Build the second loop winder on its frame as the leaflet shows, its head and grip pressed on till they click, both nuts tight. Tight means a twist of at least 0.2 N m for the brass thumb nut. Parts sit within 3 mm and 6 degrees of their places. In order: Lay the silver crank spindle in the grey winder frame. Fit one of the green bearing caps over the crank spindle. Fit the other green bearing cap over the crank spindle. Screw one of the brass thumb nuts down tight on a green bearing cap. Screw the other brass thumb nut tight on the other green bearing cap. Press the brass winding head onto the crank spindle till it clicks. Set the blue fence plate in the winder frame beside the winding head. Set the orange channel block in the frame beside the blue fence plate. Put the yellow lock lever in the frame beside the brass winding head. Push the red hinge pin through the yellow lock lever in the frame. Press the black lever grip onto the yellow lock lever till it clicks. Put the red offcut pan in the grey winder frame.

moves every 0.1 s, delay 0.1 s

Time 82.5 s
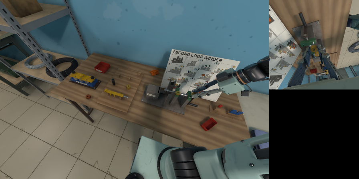C553 R587619329453586518465500406025e580510255

hold
R500500500
hold
R500500501
R500500502500500499500
R499500504
R499502503
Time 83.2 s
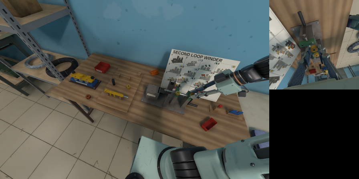C553 R586620330453586517466500406025e580511256

R500504501
R500504499
R500504500
R500504500
R500504500
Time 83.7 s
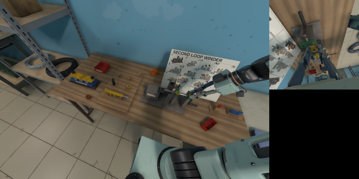C553 R586622330453587517466500406025e581511257

R500504500
R500504500
hold
hold
hold
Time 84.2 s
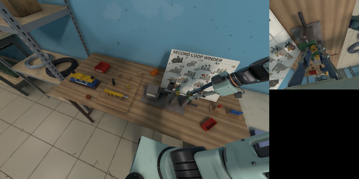C553 R586624330453587517466500406025e582512257

R500500500500500500515
hold
hold
hold
hold
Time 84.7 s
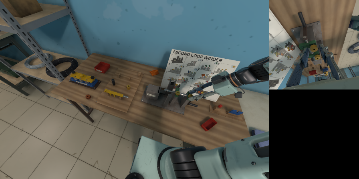C553 R586624330453587517466500406041e582512257

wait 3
R500500500502495498500
R500499500505488496500e503501496
R500499501509480494500
R500499500513474492500
R499498500515468491500
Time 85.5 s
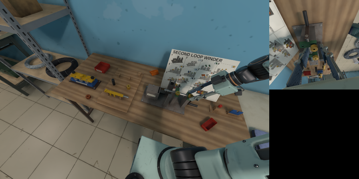C553 R586624330455588516483509402041e583512256

R500497500515464490500
R500498501515462489500
R500498501515462489500e502500493
R499498500514462490500
R500498500513462490500
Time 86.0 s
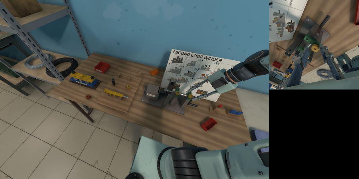C554 R585623330463592514551533420041e583512252

R499499500512462490500
R499499500512460491500e508504492
R500499500511460491500
R501500500511461491500
R499501500510460491500e512507493
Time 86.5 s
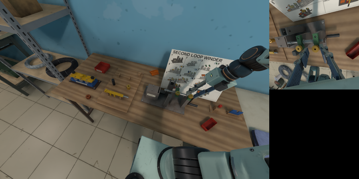C553 R585622330470595511594531485041e586513249

R499501500509459491500
R499501501508460492500
R499501501508460492500
R500501500507459492500
R500501500507459492500
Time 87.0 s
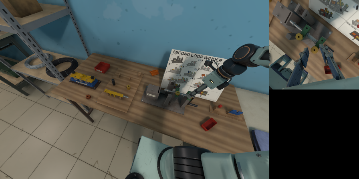C554 R585623330479597508579512560041e592517246

R499501501506460493500e517513497
R499501500505459493500
R499502500504459493500
R499502501503458493500
R499501501503460494500
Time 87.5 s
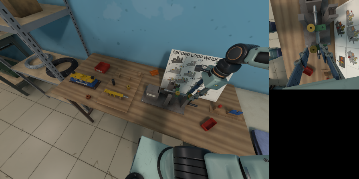C553 R585623330487599505512497599041e601524245

R500501500502459494500
R499502499501458494500e515516504
R499502501501459494500
R500501501501463495500
R499501500500467496500
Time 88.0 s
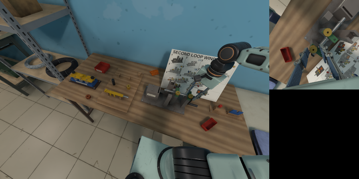C554 R584624331496600502438496578041e608532247

R499502500499475497500
R500502500499483498460
R500500500500491499500
hold
hold
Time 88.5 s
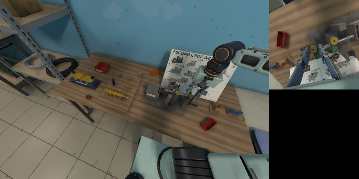C554 R584625331500600500411500546028e611536249

hold
hold
hold
hold
R498500501500524500500e493490501
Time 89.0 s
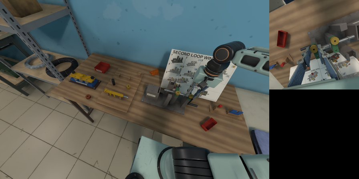C553 R584625330500600500411500545026e611535249

R498500501500547501500
R498500501500555501500
R498500501500556501500
R497500501501557501500
R497500502501556501500
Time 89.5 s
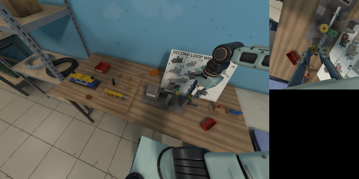C553 R585625330501600500477501597026e602526250

R497500502501555501500
R497500503501556501500e471481505
R497500503501556501500
R497500503502556501500
R498500504502556501500
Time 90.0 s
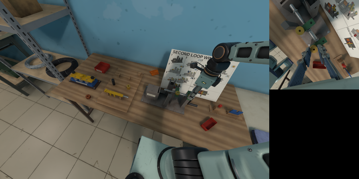C553 R585625330500600499573500568026e586514254

R498500504501556501500e475488509
R498500504501556500500e478491508
R499500504502555500500e480493507
R499500504502556500500e481494507
R500500504502557500500e483495507
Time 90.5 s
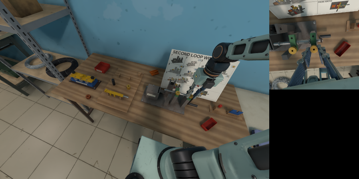C553 R584625330500600499596500472026e572508258

R500500504502556500500
R501500504502556500500
R501500504502556500500
R501500503502556500500
R502500503502556500500
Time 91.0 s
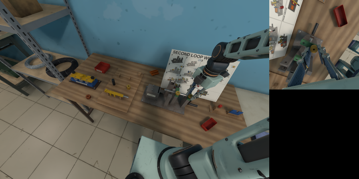C553 R584625330500600499524499403026e565506261

R502500502502557500500e494499501
R502500502502556500500
R502500501502556500500
R501500501501556499500
R501500500501556499500
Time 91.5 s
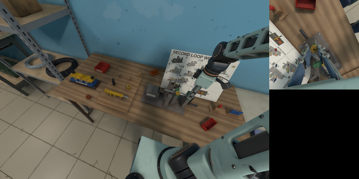C553 R584625331499600500427499431026e561505263

R501500500501555499500
R501500499501551499500
R500500499500531499500
R500500499500512499500
hold
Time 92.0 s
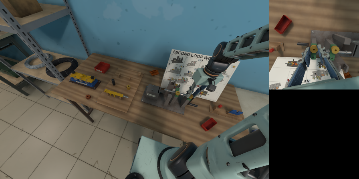C554 R584625331500600500400500505026e558505264

hold
R499500499500476499510e505501498
R499500499499453499500
R500500500499444499500
R500500501500445500500
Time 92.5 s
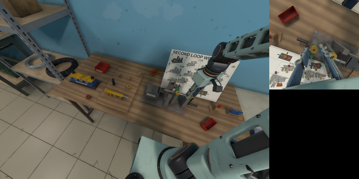C553 R584625331500600500407500462036e559505263

R500500501500445500500
R500500500500445499500
R500500500500445499500e508501496
R500500500499445500500
R501500500499445500500
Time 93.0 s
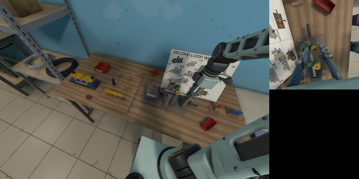C553 R584625331500600500487500401036e562505262

R500500500500446500500
R500500500500445499500
R500500500500445499500e511503495
R500500500500444499500
R500500500499445500500
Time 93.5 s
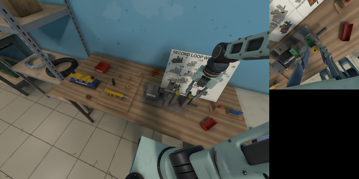C554 R584625331500600501580500440036e567506260

R500500500499446500500e518506494
R500500501500446500500
R500500499500445499500e522508491
R500500500500445499500
R500500500500445499500
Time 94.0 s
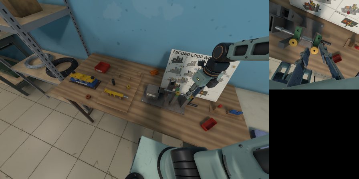C553 R584625331500600500593499538036e577509256

R500500500500445500500e530515492
R500500500499445500500
R501500501500446499500
R499500501500445499500e531522494
R499500500500446499500
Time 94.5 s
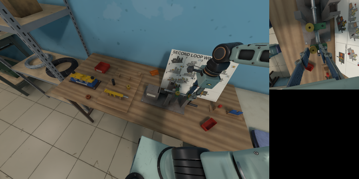C554 R584625331500600500512500599036e592518251

R501501500500446499500
R500501500500445499500
R500501500499446499500
R500500500499453500464e522525500
R500500500500491500500
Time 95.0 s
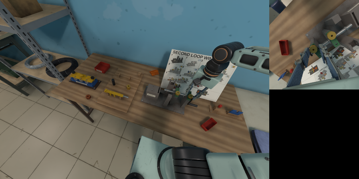C553 R584625331500600500422500562036e608531249

R500500500500533500500
R498500500500552501500
R497500500500555501500e475475502
R497500501501557501500
R497500501501556501500
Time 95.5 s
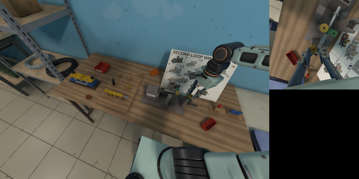C553 R585625330501600500477500597025e601525250

R496500502501555501500
R496500503501556501500
R497500503501556501500e470482508
R498500503501555501500
R498500503501556501500
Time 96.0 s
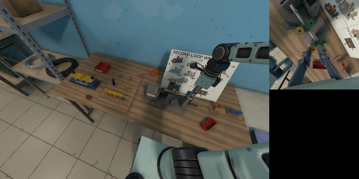C553 R585625330500600499572500569024e585513254

R498500504501557500500e474489508
R499500504501556500500e478492507
R499500504502556501500e479492507
R499500504502556500500e481493506
R500500504502556500500
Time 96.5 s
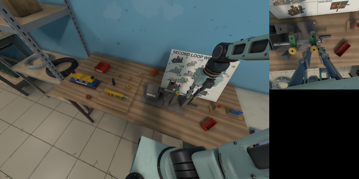C553 R584625330500600499596500472024e572508258

R500500503502557500500
R500500503502556500500
R501500503502556500500
R501500503502557500500
R501500502502557500500e493498502
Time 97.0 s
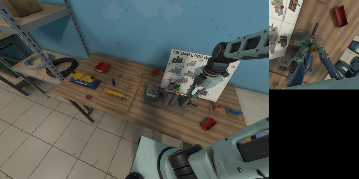C553 R584625330500600499524499403024e565506261

R501500502502556500500
R501500502502555500500
R501500501501556500500
R501500501501556499500
R501500501501556499500
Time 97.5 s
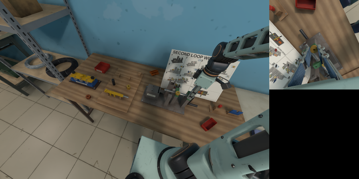C553 R584625331499600499427499431024e561505263

R500500500501555500500e496500500
R500500500501550500500
R500500500501531499500
R500500500500512499500
hold
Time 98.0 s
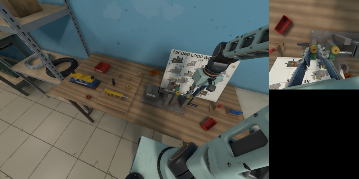C553 R584625331500600500400500505024e559505264

R499500500500500500500
hold
hold
R499500500500477500512
R499500500500453499500
R500500500500445499500
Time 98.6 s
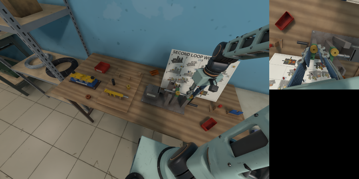C553 R584625331500600500402500482030e559505264

R501500500500445500500e508501497
R501500500499445500500
R500500500499446499500
R499500500500445499500
R500500500500445500500
